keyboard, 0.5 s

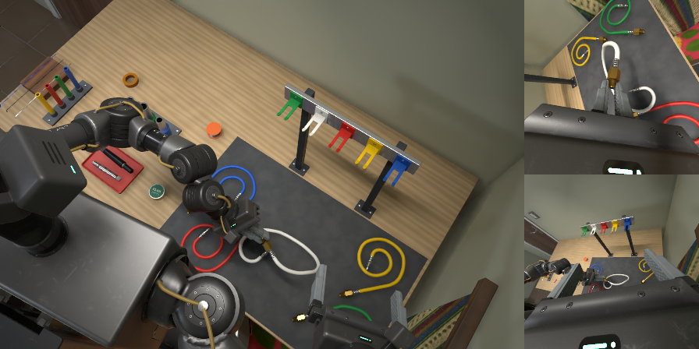R 133 699 117, 18 52 84, 94 17 -30, 110. L -21 1117 315, 62 75 -24, -78 57 -25, 12. Camera 2069, -2 92 40, 100 2 0

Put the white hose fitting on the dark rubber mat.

L> a20 f88 s39 k19 q24 j8 x3
